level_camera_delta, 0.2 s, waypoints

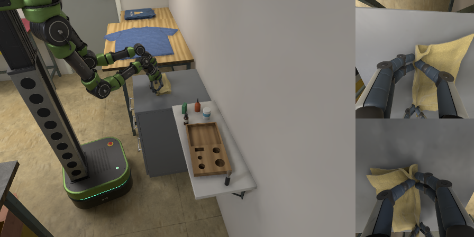R -170 915 1321, 0 100 0, -97 0 -23, 0, tips 0 -7 144, 12 8 147, -12 7 146. L -214 916 1506, 0 100 0, 99 0 13, 0, tips 0 9 144, 12 -8 146, -12 -6 146. Base. Camera 904, -2 67 74, 100 2 0

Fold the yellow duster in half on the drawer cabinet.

R482499495500500500508t500488500i500511499m500512500 L482497497500500500519t500517501i500482501m500481501 B500500500
